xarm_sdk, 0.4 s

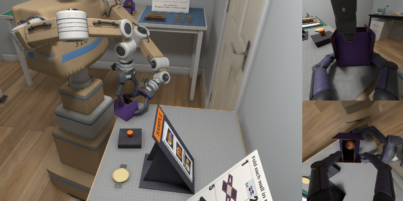R 388 -154 90, 0 0 -100, 31 95 0, 55, tips 0 -36 146, 0 35 146. L 389 -144 21, -30 -92 -26, -95 31 0, 75, tips 0 48 146, 0 -43 147. Base. Camera 818 -936 727, -30 74 -59, 92 39 1
right.set_servo_cartesian([388.3, -154.4, 90.1, 179.7, 0.2, 161.7])
right.set_gripper_position(372)
right.move_thumb(0.0, -36.4, 145.9)
right.move_index(0.0, 35.3, 146.0)
left.set_servo_cartesian([389.4, -144.0, 20.6, -179.5, -75.0, -108.7])
left.set_gripper_position(505)
left.move_thumb(0.0, 48.4, 146.1)
left.move_index(0.0, -43.0, 147.0)
base.move(0.0, 0.0, 0.0)

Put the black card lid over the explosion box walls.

right.set_servo_cartesian([425.4, -219.7, 119.0, 180.0, 0.0, 174.5])
right.set_gripper_position(379)
right.move_thumb(0.0, -36.5, 145.9)
right.move_index(0.0, 36.0, 146.0)
left.set_servo_cartesian([389.3, -144.2, 20.4, -179.6, -75.0, -108.6])
left.set_gripper_position(407)
left.move_thumb(0.0, 33.4, 145.5)
left.move_index(0.0, -22.5, 144.2)
base.move(-0.1, 0.0, 0.0)
